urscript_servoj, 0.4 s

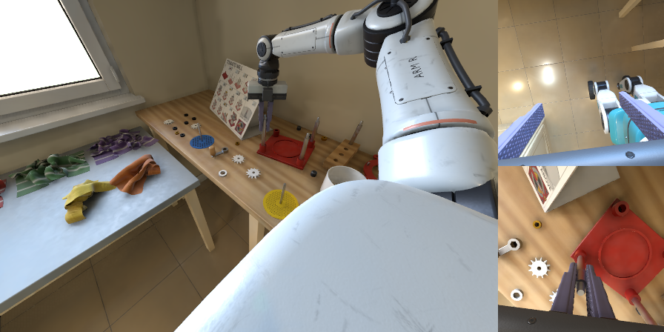R joints -45 128 24 67 125 -77 43, 494 -522 126, 0 0 -100, -73 -68 0, 15. L joints 3 126 39 123 -37 99 -131, 257 271 308, 0 0 -100, 0 -100 0, 128. Torso joints 390. Base. Head -46 43. Camera 128 -59 465, 51 -52 -68, -72 -70 0
servoj([-0.7895, 2.2254, 0.4238, 1.1723, 2.1778, -1.3508, 0.7428]) # right
rq_move(225) # right
servoj([0.0483, 2.1911, 0.6876, 2.1424, -0.6489, 1.7221, -2.2792]) # left
rq_move(0) # left
set_torso([0.390])
set_base([0.000, 0.000, 0.0000])
set_head([-0.7980, 0.7503])

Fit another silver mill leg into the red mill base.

servoj([-0.8050, 2.2216, 0.4235, 1.1792, 2.1739, -1.3312, 0.7465]) # right
rq_move(255) # right
servoj([0.0477, 2.1920, 0.6878, 2.1421, -0.6487, 1.7217, -2.2794]) # left
set_base([0.000, 0.000, 0.0003])
set_head([-0.7965, 0.7503])
